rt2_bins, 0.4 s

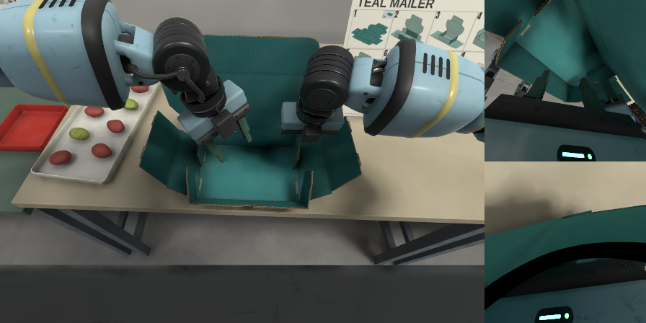R 520 -138 866, 21 -5 -98, -5 -100 4, 0. L 465 19 917, 0 -30 -95, 58 -78 25, 58. Base. Camera 183 0 1294, 54 0 -84, 0 -100 0

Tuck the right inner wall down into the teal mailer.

0 128 128 128 128 128 128 254 120 152 131 148 137 183 76 128 128 128
